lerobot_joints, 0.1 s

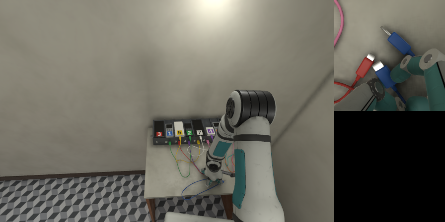R joints -2 48 126 -82 13 -26, 447 -40 1, 7 -22 -97, -32 92 -23, 39, tips 0 28 100, 15 -4 133, 16 22 108, -16 22 108, -14 -3 133. Torso joints 790. Base. Camera 25 196 922, 72 8 -69, 11 -99 0
{"j1.pos": -2.0, "j2.pos": 48.0, "j3.pos": 126.2, "j4.pos": -81.8, "j5.pos": 12.8, "j6.pos": -25.8, "grip.pos": 25, "thumb_x.pos": 0.0, "thumb_y.pos": 28.1, "thumb_z.pos": 99.9, "index_x.pos": 14.8, "index_y.pos": -4.0, "index_z.pos": 133.3, "middle_x.pos": 15.8, "middle_y.pos": 22.0, "middle_z.pos": 108.4, "ring_x.pos": -16.0, "ring_y.pos": 22.2, "ring_z.pos": 108.0, "little_x.pos": -13.9, "little_y.pos": -3.4, "little_z.pos": 132.9, "t1.pos": 790.5, "forward.pos": 0.0, "left.pos": 0.0, "turn_left.pos": 0.0}

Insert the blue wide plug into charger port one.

{"j1.pos": -2.0, "j2.pos": 47.9, "j3.pos": 126.3, "j4.pos": -81.6, "j5.pos": 12.8, "j6.pos": -26.1, "grip.pos": 25, "thumb_x.pos": 0.0, "thumb_y.pos": 28.1, "thumb_z.pos": 99.6, "index_x.pos": 9.5, "index_y.pos": -3.1, "index_z.pos": 130.0, "middle_x.pos": 15.6, "middle_y.pos": 21.4, "middle_z.pos": 108.7, "ring_x.pos": -15.9, "ring_y.pos": 22.2, "ring_z.pos": 108.0, "little_x.pos": -8.9, "little_y.pos": -2.9, "little_z.pos": 129.6, "t1.pos": 790.5, "forward.pos": 0.2, "left.pos": 0.0, "turn_left.pos": 0.0}
